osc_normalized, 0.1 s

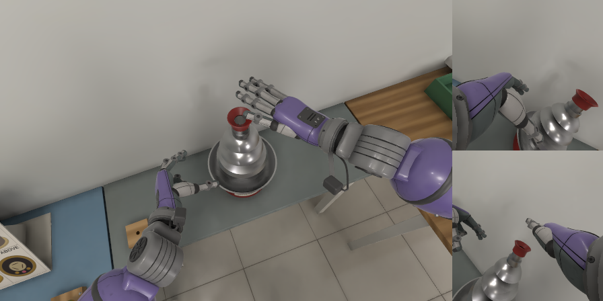R 662 44 352, 39 42 -82, 68 48 56, 28, tips 56 104 74, 27 140 101, 4 153 102, -18 145 97. L 623 209 288, 52 -67 -53, -78 -62 3, 93, tips 15 7 124, 24 -101 125, 7 -101 125, -10 -40 66. Base. Camera 377 139 825, 47 -1 -88, -16 -98 -8

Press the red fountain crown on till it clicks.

[-0.056, -0.077, 0.043, 0.030, 0.017, 0.017, 0.38, 0.000, 0.000, 0.000, 0.000, 0.000, 0.000, 0.000, 0.000, 0.000, 0.000, 0.000, 0.000, 0.000, 0.000, 0.000, 0.000, 0.000, 0.000, -0.95, 0.000, 0.000, 0.000, 0.000, 0.000, 0.000, 0.000, 0.000, 0.000, 0.000, 0.000, 0.000, 0.000, 0.000, 0.000]
